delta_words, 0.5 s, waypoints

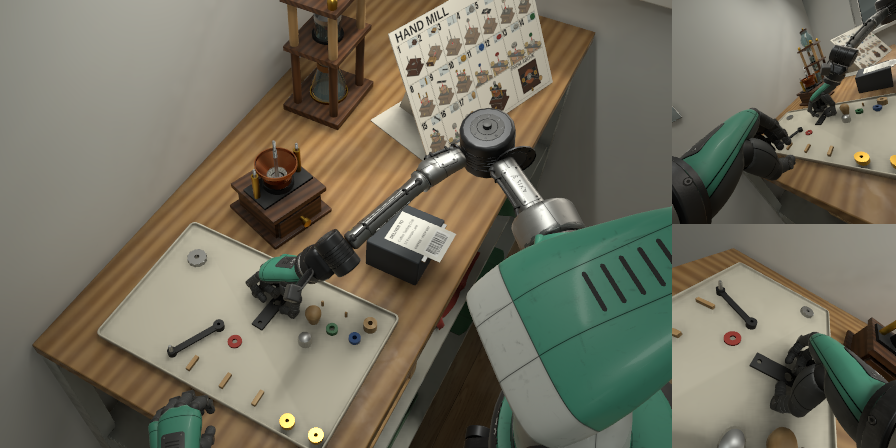R -125 1151 726, -13 98 -17, -84 -2 54, 18, tips 17 24 107, 17 69 107, 7 44 74, -10 41 65, -21 39 59. L -201 1035 453, 13 83 54, 20 51 -84, 16, tips 15 -32 124, 21 -62 125, 4 -62 125, -13 -63 122, -28 -65 109. Base. Camera 2004, -1 78 63, 100 1 0

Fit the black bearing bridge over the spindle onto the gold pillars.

R right 5 away 8 open 1t500500500i500500500m500500501r500499501l500500499 L right 0 open 1t500500500i500500500m500499500r500499500l500501500 B500500500
